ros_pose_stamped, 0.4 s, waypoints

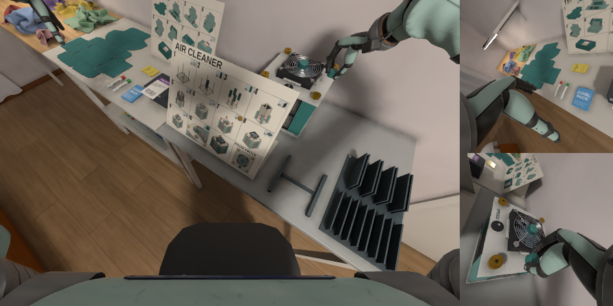R 569 -292 236, 0 0 -100, 96 27 0, 16, tips 13 24 104, 18 52 105, 3 53 105. L 658 476 293, -2 -2 -100, -85 -53 2, 81, tips 13 11 103, 18 -88 105, 3 -90 105. Base. Head 0 52. Camera 149 0 516, 49 0 -87, 0 -100 0
right_pose: {position: {x: 0.5689, y: -0.2922, z: 0.2363}, orientation: {x: 0.604, y: 0.797, z: -0.002, w: 0.001}}
right_gripper: {position: 0.0164}
right_thumb: {thumb_x: 0.0130, thumb_y: 0.0238, thumb_z: 0.1044}
right_index: {index_x: 0.0175, index_y: 0.0525, index_z: 0.1053}
right_middle: {middle_x: 0.0032, middle_y: 0.0530, middle_z: 0.1051}
left_pose: {position: {x: 0.6576, y: 0.4756, z: 0.2931}, orientation: {x: 0.874, y: -0.486, z: -0.001, w: 0.013}}
left_gripper: {position: 0.0806}
left_thumb: {thumb_x: 0.0129, thumb_y: 0.0109, thumb_z: 0.1031}
left_index: {index_x: 0.0182, index_y: -0.0881, index_z: 0.1046}
left_middle: {middle_x: 0.0033, middle_y: -0.0897, middle_z: 0.1051}
base: {forward: 0.0000, left: 0.0000, turn_left: 0.000}
head: {pan: -0.001, tilt: 0.899}

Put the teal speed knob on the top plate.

right_pose: {position: {x: 0.5764, y: -0.2210, z: 0.2508}, orientation: {x: 0.413, y: 0.911, z: -0.002, w: -0.001}}
right_gripper: {position: 0.0012}
right_thumb: {thumb_x: 0.0138, thumb_y: 0.0349, thumb_z: 0.1014}
right_index: {index_x: 0.0175, index_y: 0.0442, index_z: 0.1027}
right_middle: {middle_x: 0.0036, middle_y: 0.0488, middle_z: 0.1030}
left_pose: {position: {x: 0.6577, y: 0.4757, z: 0.2931}, orientation: {x: 0.874, y: -0.486, z: -0.001, w: 0.013}}
left_thumb: {thumb_x: 0.0129, thumb_y: 0.0110, thumb_z: 0.1032}
left_index: {index_x: 0.0183, index_y: -0.0886, index_z: 0.1040}
left_middle: {middle_x: 0.0034, middle_y: -0.0901, middle_z: 0.1050}
head: {pan: -0.001, tilt: 0.897}
